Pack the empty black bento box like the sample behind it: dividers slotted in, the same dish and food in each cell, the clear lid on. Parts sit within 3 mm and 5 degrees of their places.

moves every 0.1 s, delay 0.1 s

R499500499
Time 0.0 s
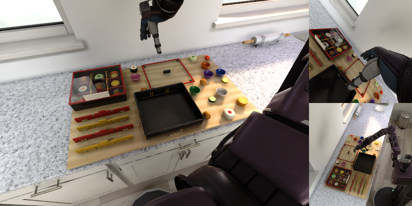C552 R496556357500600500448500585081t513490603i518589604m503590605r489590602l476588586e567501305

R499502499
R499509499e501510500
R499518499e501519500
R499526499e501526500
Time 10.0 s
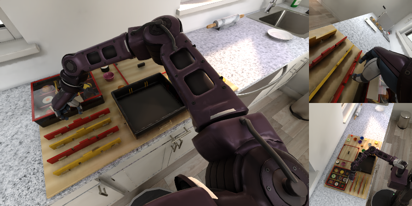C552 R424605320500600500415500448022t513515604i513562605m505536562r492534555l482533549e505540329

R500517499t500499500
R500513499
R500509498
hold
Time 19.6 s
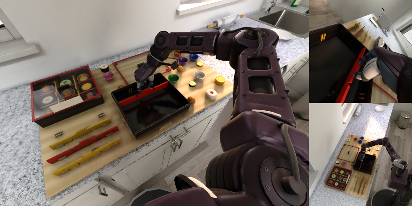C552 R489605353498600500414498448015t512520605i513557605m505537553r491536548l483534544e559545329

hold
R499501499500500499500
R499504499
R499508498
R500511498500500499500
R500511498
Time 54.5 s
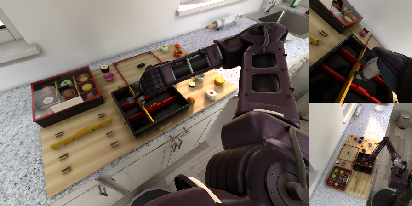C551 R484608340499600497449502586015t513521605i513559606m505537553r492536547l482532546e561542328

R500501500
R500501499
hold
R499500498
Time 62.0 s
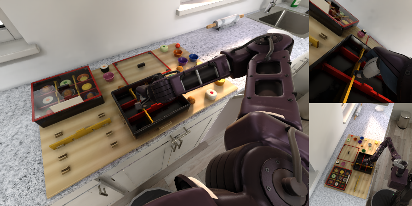C552 R485611339486599501452492587014t513524604i513564608m505537553r492536547l482532546e567547325

Rt500489500i501510498m500499502r500500501l500500501
Rt500485500i500505498m500500505r500497503l500500503
Rt500484500i499500499m500499506r500499505
Rt500487499i499496499m500500505r500499503
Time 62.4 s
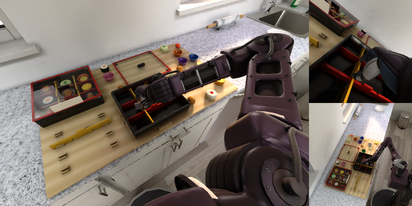C552 R485611339486599501452492587027t513514604i514571606m505537557r492534549l482532547e567547325

Rt500490500i500496500m500500504r500500502l500501502
Ri500497500m500500503r500500502
hold
Rt499499500r500500502
Rt499501500r500500502
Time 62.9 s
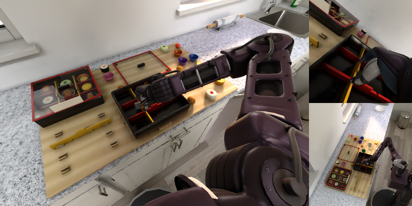C551 R485611339486599501452492587035t513504604i513566606m505536562r492534553l482533550e567547325

Rt499502500
Rt499503500r500500501
Rt500506500r500500501
hold
Rt500506501
Rt500502501i500499500
Rt500506500i500494499m500500499r500500499
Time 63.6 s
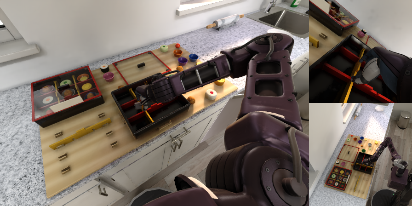C551 R485611339486599501452493587030t513508604i513566606m505536562r492534555l482533550e567547325

Rt501510499i501489498m500500497r500500497l501500498
Rt500511499
R499496499t500510499i501489499m500500497
R500487498500499500500t500504499i501491499m500500497r500500498l501500498
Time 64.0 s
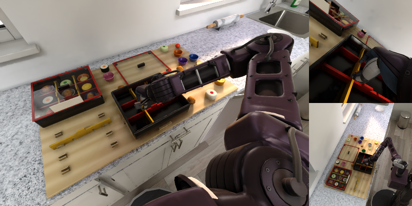C552 R485611339486599501452492587021t513516604i513563605m505536560r492534553l482533548e567547325

R500479498501495500500t499494500i499504500m500500503r500500502l500500502
R500475498501488499500i499506500r500500502l500500502
R497477497502482499500t500494501
R494483497502480499500i500502500r500500502l500500501
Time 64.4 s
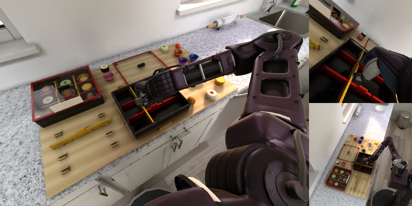C552 R485605339486599500446492584022t512516604i513564605m505536561r492534554l482533549e569544324

R490490495502480499500e501491498
R485493493502480499500
R480494489501479498500
R476495487501479498500
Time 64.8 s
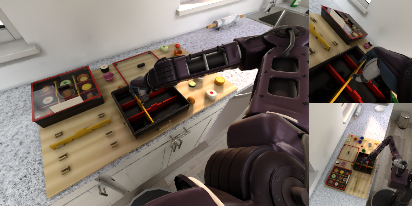C552 R482600337488599499426491566026t513513605i513566605m505536562r492534556l482533550e570541323

R471495485501480498500
R466496482502480499500
R462497479502480499500e463486512
R458498477501480499500e456485512
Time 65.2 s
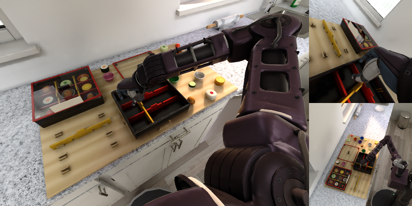C552 R472598332491600498410492544026t513513605i513566605m505536562r492534556l482533550e561537327

R458499478501481499500e455486510
R462499480501481499500
R467500482502481499500
R470499483502481499500
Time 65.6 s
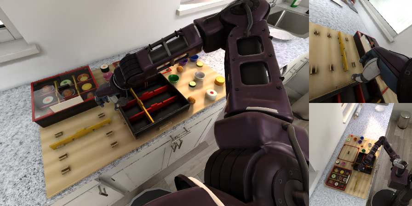C552 R457598324493600498402494518026t513513605i513566605m505536562r492534556l482533550e544531331

R470500483502480499500
R469500483501480499500
R468500483501480499500
R469499483502480498500
